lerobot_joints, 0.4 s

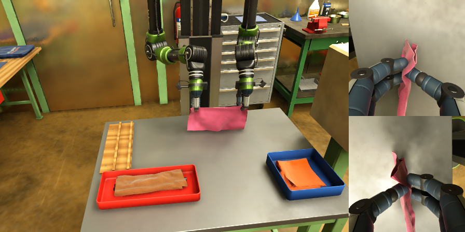R joints -34 -9 117 -19 -78 -147, 394 -43 966, -8 0 -100, -100 0 8, 0, tips 0 -6 142, 12 8 145, -12 8 144. L joints -14 -17 123 -10 -73 -162, 393 160 967, -8 -1 -100, 99 6 -8, 0, tips 0 5 141, 12 -7 144, -12 -6 144. Torso joints 762. Base. Camera 1372 -87 1560, -84 -5 -54, -3 100 -4
{"right_j1.pos": -34.0, "right_j2.pos": -9.2, "right_j3.pos": 116.7, "right_j4.pos": -19.0, "right_j5.pos": -77.7, "right_j6.pos": -146.9, "right_grip.pos": 0, "right_thumb_x.pos": 0.0, "right_thumb_y.pos": -5.8, "right_thumb_z.pos": 141.7, "right_index_x.pos": 11.5, "right_index_y.pos": 7.6, "right_index_z.pos": 144.8, "right_middle_x.pos": -11.5, "right_middle_y.pos": 7.9, "right_middle_z.pos": 144.4, "left_j1.pos": -13.8, "left_j2.pos": -16.6, "left_j3.pos": 123.2, "left_j4.pos": -10.4, "left_j5.pos": -72.8, "left_j6.pos": -162.4, "left_grip.pos": 0, "left_thumb_x.pos": 0.0, "left_thumb_y.pos": 4.9, "left_thumb_z.pos": 141.3, "left_index_x.pos": 11.5, "left_index_y.pos": -6.9, "left_index_z.pos": 144.1, "left_middle_x.pos": -11.5, "left_middle_y.pos": -6.4, "left_middle_z.pos": 144.2, "t1.pos": 762.2, "forward.pos": 0.0, "left.pos": 0.0, "turn_left.pos": 0.0}

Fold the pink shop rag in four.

{"right_j1.pos": -30.1, "right_j2.pos": -3.8, "right_j3.pos": 109.8, "right_j4.pos": -15.8, "right_j5.pos": -78.3, "right_j6.pos": -150.2, "right_grip.pos": 0, "right_thumb_x.pos": 0.0, "right_thumb_y.pos": 8.8, "right_thumb_z.pos": 134.1, "right_index_x.pos": 11.5, "right_index_y.pos": -5.2, "right_index_z.pos": 139.3, "right_middle_x.pos": -11.5, "right_middle_y.pos": -5.0, "right_middle_z.pos": 138.4, "left_j1.pos": -11.9, "left_j2.pos": -9.8, "left_j3.pos": 115.7, "left_j4.pos": -8.4, "left_j5.pos": -75.5, "left_j6.pos": -164.4, "left_grip.pos": 0, "left_thumb_x.pos": 0.0, "left_thumb_y.pos": -8.1, "left_thumb_z.pos": 134.2, "left_index_x.pos": 11.5, "left_index_y.pos": 4.5, "left_index_z.pos": 138.7, "left_middle_x.pos": -11.5, "left_middle_y.pos": 5.7, "left_middle_z.pos": 138.2, "t1.pos": 762.2, "forward.pos": 0.2, "left.pos": -0.1, "turn_left.pos": 0.0}
